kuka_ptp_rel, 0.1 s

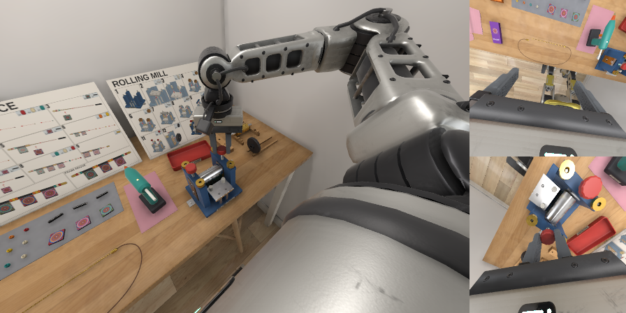R joints 110 59 -109 120 -82 84 -81, 375 -233 159, 0 0 -100, 64 77 0, 26. L joints 136 51 -102 111 -55 102 -119, 342 207 351, 0 0 -100, 0 -100 0, 110. Torso joints 392. Base. Head -40 46. Camera 102 -52 466, 53 -45 -72, -64 -77 0

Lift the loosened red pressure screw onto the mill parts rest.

R: PTP_REL {A1 -0.03, A2 -0.02, A3 0.05, A4 -0.06, A5 -0.01, A6 0.05, A7 -12.11}
R: GRIP(0.5)
L: PTP_REL {A1 -0.03, A2 -0.06, A3 -0.01, A4 -0.11, A5 -0.01, A6 0.02, A7 -0.05}
